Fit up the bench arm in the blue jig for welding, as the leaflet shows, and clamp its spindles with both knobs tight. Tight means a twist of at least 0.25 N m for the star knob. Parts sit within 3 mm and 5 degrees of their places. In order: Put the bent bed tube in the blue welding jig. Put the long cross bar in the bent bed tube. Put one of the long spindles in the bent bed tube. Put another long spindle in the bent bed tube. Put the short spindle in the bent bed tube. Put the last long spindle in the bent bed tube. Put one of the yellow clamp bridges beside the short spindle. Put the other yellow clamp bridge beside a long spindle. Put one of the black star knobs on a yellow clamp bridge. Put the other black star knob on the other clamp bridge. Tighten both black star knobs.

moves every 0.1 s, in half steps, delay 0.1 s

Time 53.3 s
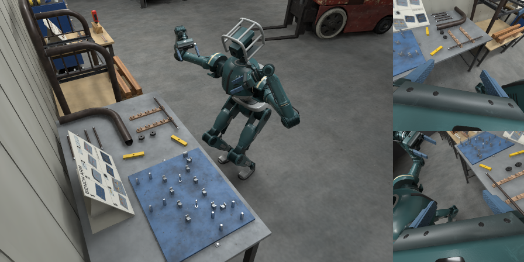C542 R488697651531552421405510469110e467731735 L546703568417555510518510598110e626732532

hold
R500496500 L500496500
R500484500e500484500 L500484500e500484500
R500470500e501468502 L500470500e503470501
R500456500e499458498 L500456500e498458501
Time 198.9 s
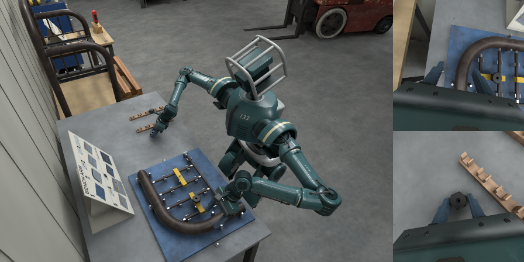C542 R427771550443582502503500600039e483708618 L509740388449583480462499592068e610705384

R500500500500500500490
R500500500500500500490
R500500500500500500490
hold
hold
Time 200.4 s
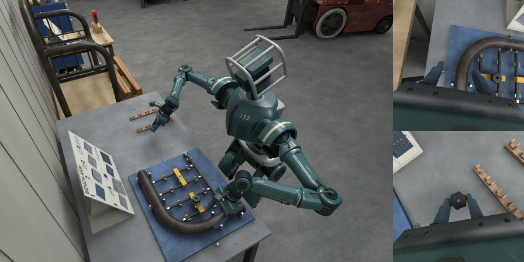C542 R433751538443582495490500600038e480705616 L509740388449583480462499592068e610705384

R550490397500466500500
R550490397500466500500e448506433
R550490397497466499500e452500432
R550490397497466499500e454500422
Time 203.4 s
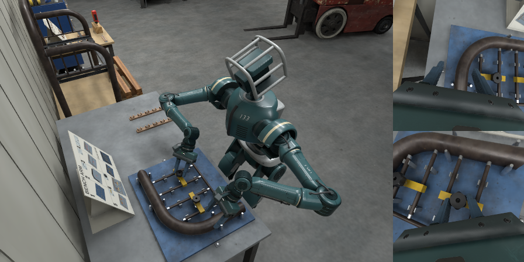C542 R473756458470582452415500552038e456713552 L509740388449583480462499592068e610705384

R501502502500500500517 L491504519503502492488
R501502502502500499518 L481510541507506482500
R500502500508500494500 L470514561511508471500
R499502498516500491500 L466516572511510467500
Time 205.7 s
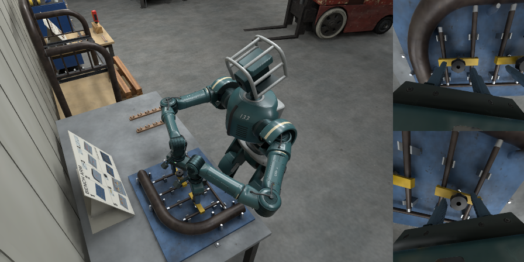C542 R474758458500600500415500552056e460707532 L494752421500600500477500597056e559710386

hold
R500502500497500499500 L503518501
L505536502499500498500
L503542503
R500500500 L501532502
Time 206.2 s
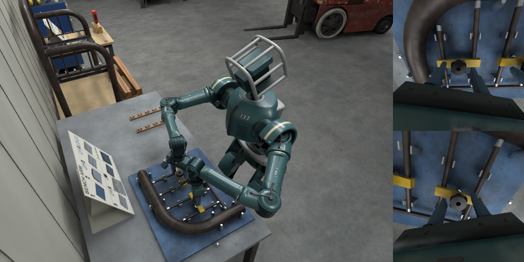C542 R474758459501600499415501552056e460708533 L495756422501600500477500597056e560711386

L500518500
hold
hold
R500500500500502500460 L500500500500500500460
R500500500500502500460 L500500500500500500460
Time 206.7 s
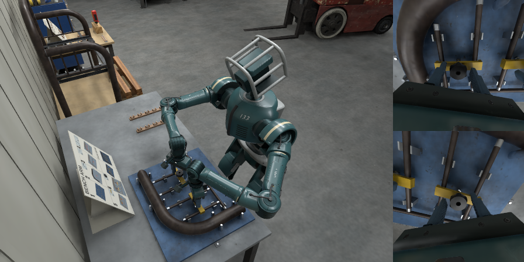C542 R474758459501600499415501552056e460708533 L495760422501600500477500597056e560713386

R500500500500500500460 L500500500500500500460
R500500500500500500460 L500500500500500500460
R500500500500500500461 L500500500502500499461
hold
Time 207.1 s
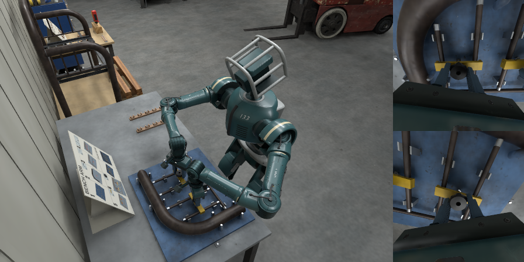C542 R474758459501600499415501553038e460708533 L495760422501600500477501597038e560713386

hold
hold
R500500500500544500500 L500500500500544500500
R500500500500590500500 L500500500500590500500
R500500500500612500500 L500500500500610500500
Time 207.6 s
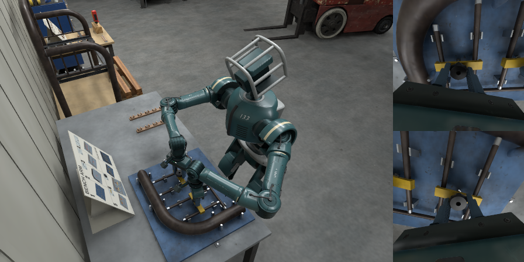C542 R474758459501600499421501562038e460708533 L495760422501600500488500599038e560713386

R500500500500612500500 L500500500500612500500
R500500500500612500500 L500500500500614500500
R498500501499612498500 L500500500502614499500
R498500501499614498500 L500500500502612499500
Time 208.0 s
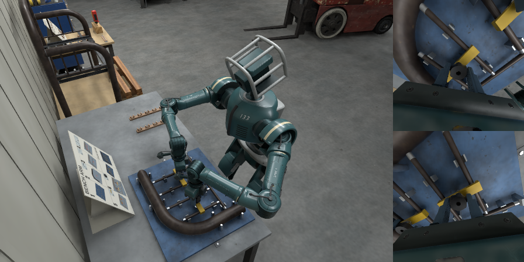C542 R474758458500600499480501598038e460709532 L495760422501600500555500584038e560712386

R498500501499614498500 L500500500500612500500
R498500501499614498500 L500500500500614500500
R499500503500606500511 L500500500502606499511
R499498503500572500500 L500500500500570500500
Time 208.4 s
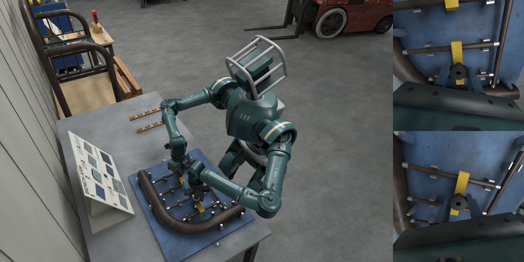C542 R474758458500600499566500575038e460710532 L495760422500600500600500507038e560712386

R501500502499526498500 L500500500500526500500
R500500500499464498500 L500500500500464500500e498496501
R500500500500414500500 L500500500500414500500
R500500500501388502500 L500500500500390500500
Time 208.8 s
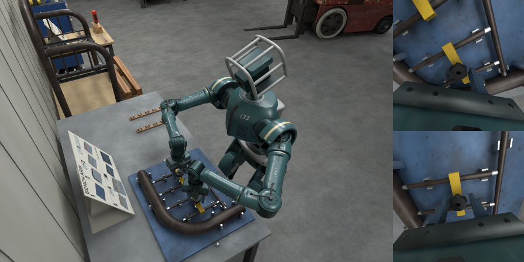C542 R474758459501600499580500560049e460711533 L495760422501600500599499486049e561711386

R500502500501384502500 L500500500500384500500
R499500498500384500500 L500500500500384500500
R499498498500384500500 L500500500500384500500
R500498500498384501500 L500500500500384500500
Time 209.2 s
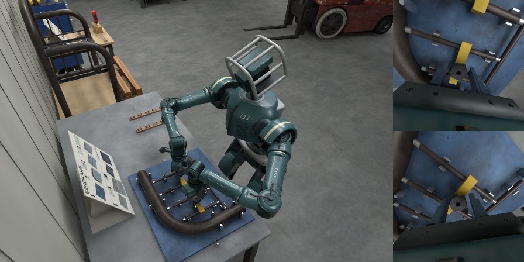C542 R474758459500600500511500599049e460709532 L495760422501600500578500563049e560712386

R502500499498386501500 L500500500500384500500e498500501
R501502502500384500500 L500500500500386500500
R500500500501384502500 L500500500500384500500
R500500500501386502500 L500500500500384500500
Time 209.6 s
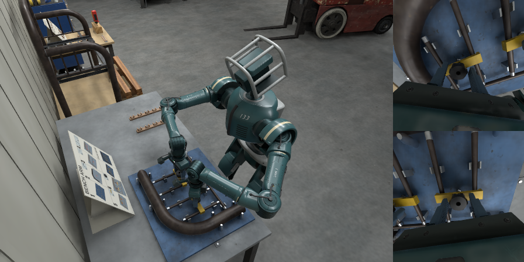C542 R474758459501600499434501575049e460708533 L495760422501600500506500600049e560713386

R500500500500386500500 L501500502500386500500
R500500500500384500500 L500500500500386500500
R500500500498384501500 L500500500500384500500
R500500500500384500500 L500500500500384500500
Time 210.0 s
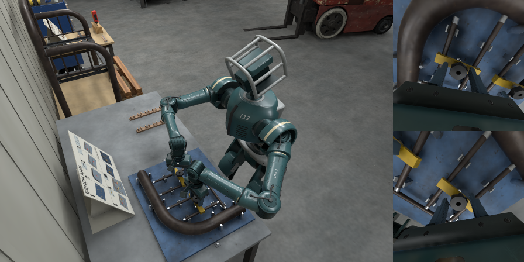C542 R474758459500600500401501512049e460707533 L495760422501600500438500578049e560715386

R498500501500384500500 L500500500499384498500e496502502
R500500500500384500500 L500500500499384498500
R500500500500392500460 L500500500500392500460
R500500500500426500460 L500500500500428500460
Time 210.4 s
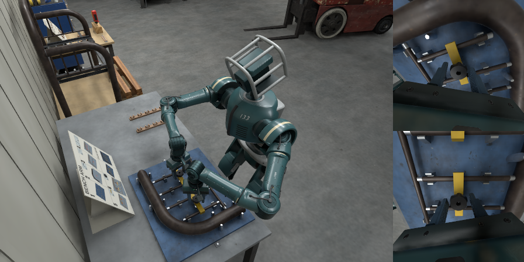C542 R474758459501600499425500434049e460706533 L495760422501600500400501506049e560715387

R500500500500474500460 L500500500500474500460
R503500501500536500490 L500500500500536500461
R503500501500586500490 L500500500500586500500
R502500499500612500490 L500500500500610500500
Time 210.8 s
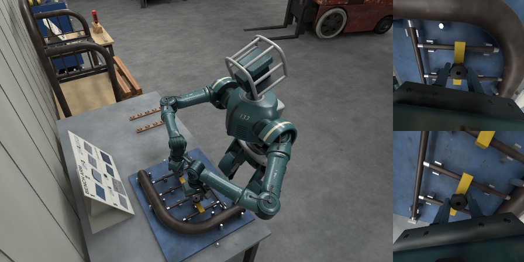C542 R474758458500600499449500414039e460706533 L495760422501600500403501475038e560716387

R502500499500618500500 L500500500500616500500
R502500499500618500500 L500500500500616500500
R502500499499616498500 L500500500500616500500
R500500500499616498500 L500500500500616500500
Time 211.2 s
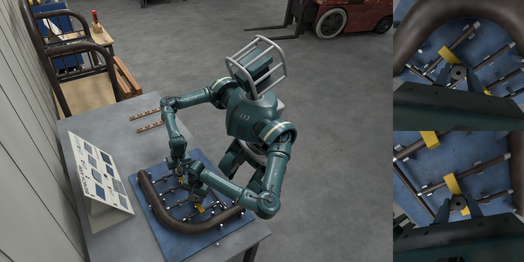C542 R474758459500600499402500478039e460707533 L495760422501600500415501553038e560715386

R500500500499616498500 L500500500500616500500e501488497
R500500500499616498500 L500500500500616500500
R500500500499616498500 L500500500500616500500
R500498500499616498500 L500500500500616500500
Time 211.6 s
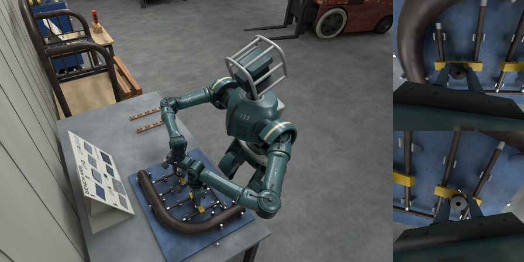C542 R474758459500600499418500557039e460708533 L495760422501600500482500598038e560713386

R500498500499616498500 L500500500500616500500
R500498500499616498500 L500500500500616500500
R500498500499616498500 L500500500500616500500
R498498501497616499500 L500498500500616500500
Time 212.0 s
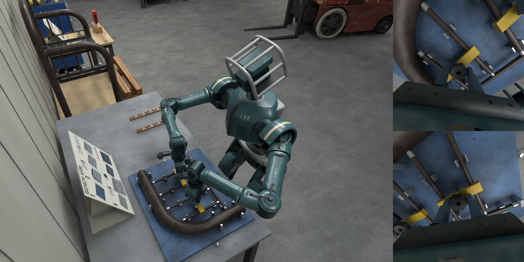C542 R474758458500600500487500599039e460709532 L495760422500600500561500579038e560712386

R498498501498616501500 L500498500500616500500
R498498501500616500500 L500498500500614500500
R499498503500608500510e499498503 L500498500499608498511
R499498503500574500500 L500498500499574498500
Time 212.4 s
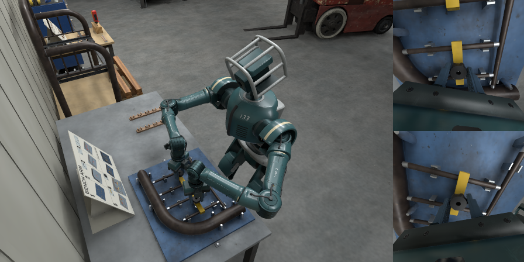C542 R474758458501600499565500576039e460710532 L495760422500600500600500508038e561712386

R500500500500526500500 L500498500500528500500
R499502498500464500500 L500502500500464500500
R502500499500414500500 L500502500500412500500e500500500
R500498500500388500500 L500500500500388500500
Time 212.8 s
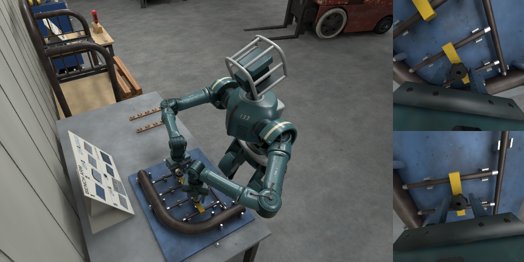C542 R474758458500600499580500560049e460710532 L495760422501600500599499486049e560711386

R500500500498384501500 L500500500500386500500
R500502500498384501500 L500500500500384500500
R501500502501384502500 L500500500500384500500
R500500500501384502500 L500500500500384500500
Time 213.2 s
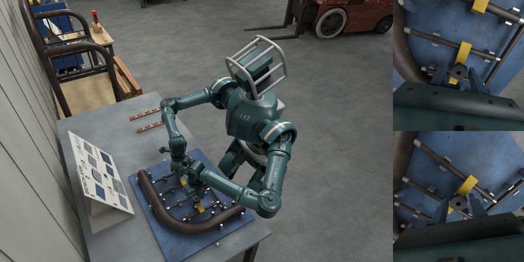C542 R474758458501600499511501599049e460708533 L495760422501600500578499563049e560712386

R500500500500386500500 L500500500500384500500
R500500500500384500500 L500500500500384500500e500500500
R500500500500384500500 L500500500500386500500
R500500500498384501500 L500500500500384500500
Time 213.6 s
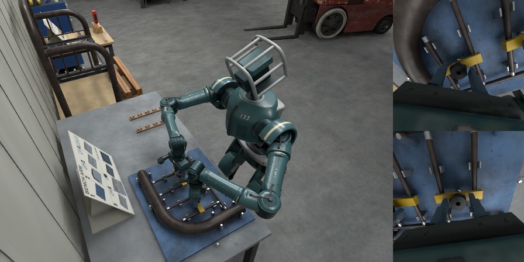C542 R474758459501600499442501582049e460707533 L495760422501600500516500599049e560713386

R500500500498386501500 L500500500500384500500
R500500500501384502500 L501500502500384500500
R500500500501384502500 L500500500500384500500
R500500500500384500500 L500500500500384500500
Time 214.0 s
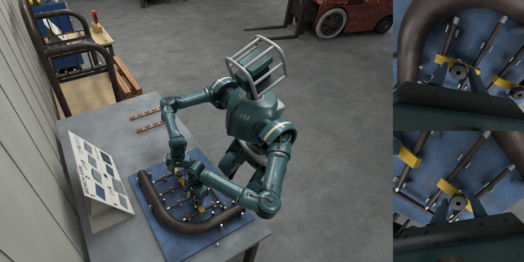C542 R474758459500600499400500502049e460706533 L495760422501600500430500571049e560714386

R500500500500384500500 L500500500499386498500
R500500500500384500500 L500500500499386498500
R500500500500392500460 L500500500500392500460
R500500500500428500460 L500500500500426500460e500498500
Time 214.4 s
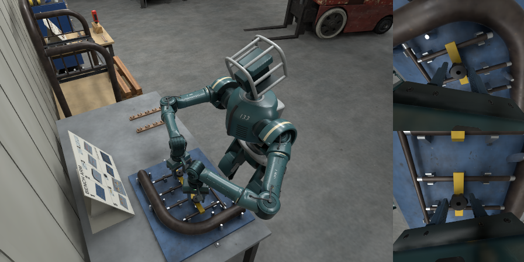C542 R474758459500600499432500427049e460706533 L495760422501600500400501497049e560716387

R500500500500466500460 L500500500500464500460
R501500502500490500490 L500500500500490500490
R501500502500498500490 L500500500500498500490
R501500502500500500490 L500500500500500500490
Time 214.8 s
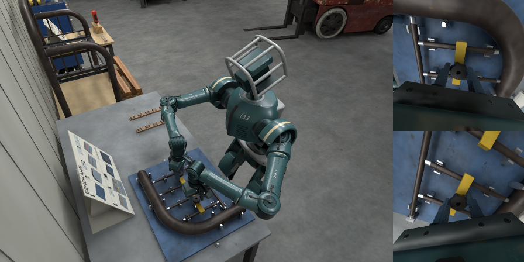C542 R474758458500600499460499408039e460705533 L495760422501600500407501462039e560716387

hold
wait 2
R501500502500546500500 L500500500500546500500
R501500502500594500500 L500500500500594500500
R501500502500616500500 L500500500500614500500
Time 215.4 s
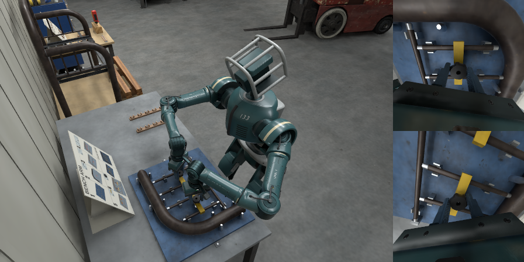C542 R474758458500600499451500413039e460705533 L495760422501600500404501473039e560716387

R501500502500618500500 L500500500500616500500
R500498500500618500500 L500500500500616500500
R500498500499618498500 L500500500500616500500
R500498500499618498500 L500500500500616500500
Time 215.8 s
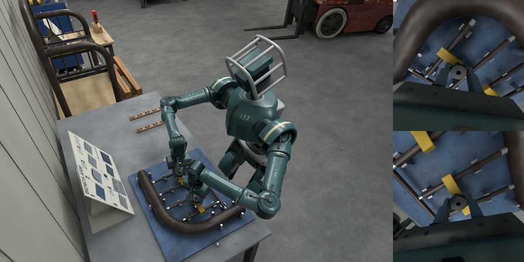C542 R474758458500600499401500488039e460706533 L495760422501600500421501562039e560715386

R500498500499616498500 L500500500500616500500
R500498500499616498500 L500500500500616500500
R500498500499616498500 L500500500500616500500
R500498500499616498500 L500500500500616500500
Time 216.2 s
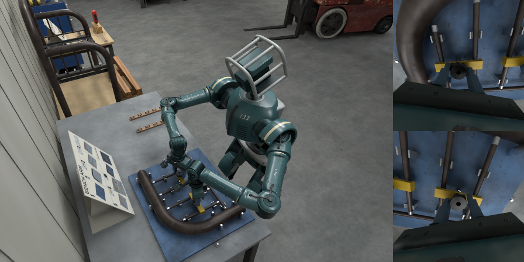C542 R474758458500600499425500566039e460707533 L495760422501600500493500600039e560714386

R500498500499616498500 L500500500500614500500e501488497
R500498500499616498500 L500498500500616500500
R500498500499616498500 L500498500500616500500
R500498500497616499500 L500498500500616500500
